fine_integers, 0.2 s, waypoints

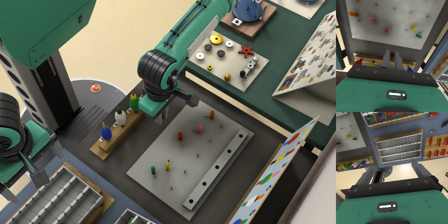R 452 -344 1063, 0 0 -100, 0 -100 0, 110. L 495 -6 879, 0 0 -100, 0 -100 0, 13. Base. Camera 858 -423 1797, -33 41 -85, 79 61 -2
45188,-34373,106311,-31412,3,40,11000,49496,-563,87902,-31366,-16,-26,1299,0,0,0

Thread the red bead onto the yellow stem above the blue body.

45166,-34364,106304,-31423,4,21,11000,45856,-4366,89521,-31391,4,15,0,-13,0,0
